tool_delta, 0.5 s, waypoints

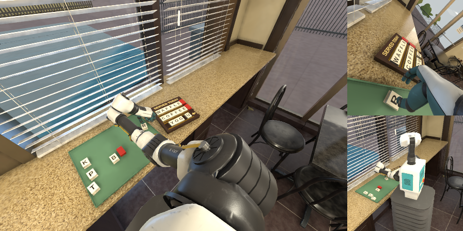R -163 620 551, 0 100 -1, 90 0 43, 43, tips 15 18 124, 24 76 125, 7 75 125, -10 41 66, -22 39 60. Base. Head -56 46. Camera 676, 0 72 69, 100 0 0

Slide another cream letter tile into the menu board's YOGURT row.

R507465507501500502499t500500500i500499500r500500500l501500499 B500500500 E501500
